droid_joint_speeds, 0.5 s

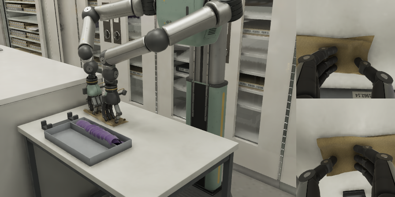R joints 77 58 -115 104 -56 -15 45, 420 -332 19, 0 0 -100, 3 100 0, 36, tips 0 -28 145, 23 25 147, 0 26 146, -23 26 146. L joints 70 -19 -108 57 -70 -10 76, 427 -164 19, 0 0 -100, 3 100 0, 36, tips 0 28 145, 23 -26 146, 0 -25 147, -23 -25 147. Torso joints 833. Base. Camera 1324 1040 662, -65 -68 -34, -72 69 -2

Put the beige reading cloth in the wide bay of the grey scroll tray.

[0.00, 0.00, 0.00, 0.00, 0.00, 0.00, 0.00, 0.83, 0.000, 0.010, 0.000, 0.000, -0.006, 0.001, 0.000, -0.011, 0.000, 0.000, -0.006, 0.000, 0.00, 0.00, 0.00, 0.00, 0.00, 0.00, 0.00, 0.90, 0.000, -0.008, 0.000, 0.000, 0.008, 0.001, 0.000, 0.008, 0.001, 0.000, 0.007, 0.001, 0.000, 0.000, 0.000, 0.000]
